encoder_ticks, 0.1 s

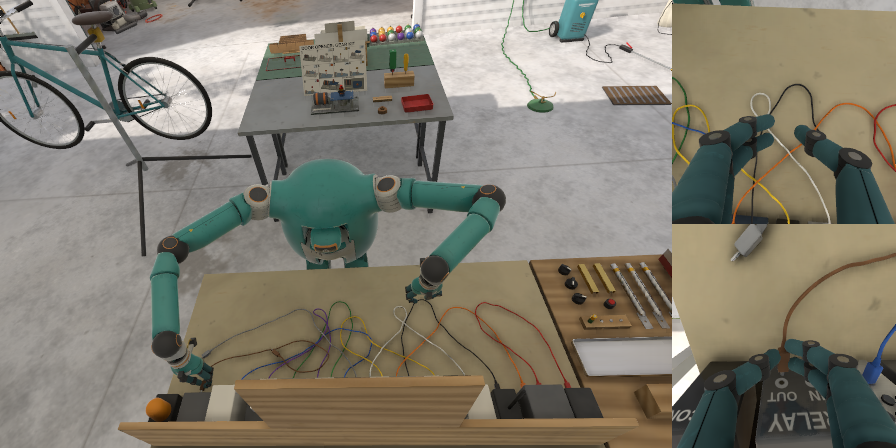R joints 95 72 -84 69 104 -74 -79, 594 -393 911, 9 7 -99, -9 99 6, 5, tips 0 -12 145, 12 9 146, -12 11 147. L joints 102 92 -79 116 115 -92 -44, 371 310 994, -22 -5 -98, -1 100 -5, 22, tips 0 20 146, 12 -18 147, -12 -19 146. Torso joints 450. Base. Camera 977 144 2038, -67 -8 -74, -1 100 -10
3126,2869,1093,2834,3226,1208,1152,5,0,-12,145,12,9,146,-12,11,147,3204,3092,1149,3367,3352,1006,1548,22,0,20,146,12,-18,147,-12,-19,146,450,0,0,2048

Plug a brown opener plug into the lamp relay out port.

3127,2849,1097,2796,3226,1201,1135,0,0,7,135,12,-6,139,-12,-5,139,3204,3092,1149,3367,3352,1006,1548,22,0,20,146,12,-18,147,-12,-18,147,450,0,0,2048
